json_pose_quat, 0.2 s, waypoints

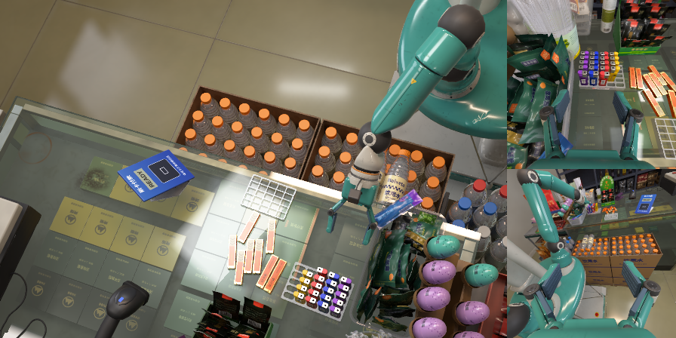R 401 -93 304, -24 90 -36, 96 17 -21, 96. L 171 719 137, 0 80 -59, 100 -3 -4, 73. Camera 42 1155 1681, 23 -31 -92, -93 -34 -12
{"right": {"position": [0.401, -0.093, 0.304], "rotation": [0.486, -0.572, -0.592, -0.294], "gripper": 0.096}, "left": {"position": [0.171, 0.719, 0.137], "rotation": [0.325, -0.647, -0.615, -0.312], "gripper": 0.073}}

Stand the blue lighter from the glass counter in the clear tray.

{"right": {"position": [0.401, -0.092, 0.305]}, "left": {"position": [0.172, 0.716, 0.150], "rotation": [0.303, -0.653, -0.619, -0.316]}}
